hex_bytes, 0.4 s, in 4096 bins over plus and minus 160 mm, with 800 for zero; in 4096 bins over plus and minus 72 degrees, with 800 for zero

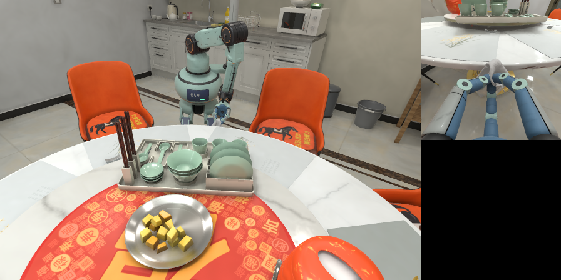R 61 574 1069, -17 26 -95, -83 47 28, 1, tips 0 -6 147, 8 6 147, -8 6 148. Base. Camera 569, 1 54 84, 100 -2 0

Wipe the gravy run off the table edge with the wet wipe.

9389A090A84D7D37F6F72800800800800800800800800800800800800
